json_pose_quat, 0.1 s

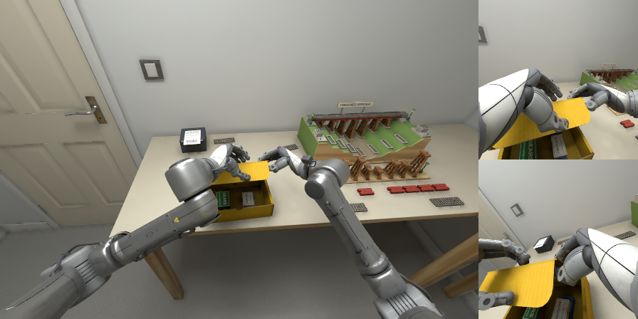R 639 -83 1010, 7 87 -48, 100 -3 8, 4, tips 16 38 134, 23 54 132, 7 61 135, -10 68 130. L 588 -33 1054, 24 -65 -72, -97 -10 -23, 49, tips 13 -17 135, 25 -82 135, 6 -82 135, -11 -82 131. Base. Camera 137 -2 1480, 75 -2 -66, -2 -100 0
{"right": {"position": [0.639, -0.083, 1.010], "rotation": [0.327, -0.604, -0.613, -0.391], "gripper": 0.004, "thumb": [0.016, 0.038, 0.134], "index": [0.023, 0.054, 0.132], "middle": [0.007, 0.061, 0.135], "ring": [-0.010, 0.068, 0.130]}, "left": {"position": [0.588, -0.033, 1.054], "rotation": [0.158, 0.660, -0.652, 0.338], "gripper": 0.049, "thumb": [0.013, -0.017, 0.135], "index": [0.025, -0.082, 0.135], "middle": [0.006, -0.082, 0.135], "ring": [-0.011, -0.082, 0.131]}, "base": [0.000, 0.000, 0.000]}

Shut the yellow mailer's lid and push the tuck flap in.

{"right": {"position": [0.639, -0.083, 1.006], "rotation": [0.331, -0.610, -0.608, -0.387], "gripper": 0.000, "thumb": [0.010, 0.075, 0.115], "index": [0.022, 0.045, 0.127], "middle": [0.006, 0.049, 0.129], "ring": [-0.011, 0.062, 0.128]}, "left": {"position": [0.595, -0.033, 1.047], "gripper": 0.039, "thumb": [0.014, -0.027, 0.133], "index": [0.025, -0.078, 0.134], "middle": [0.006, -0.080, 0.134], "ring": [-0.011, -0.081, 0.131]}}
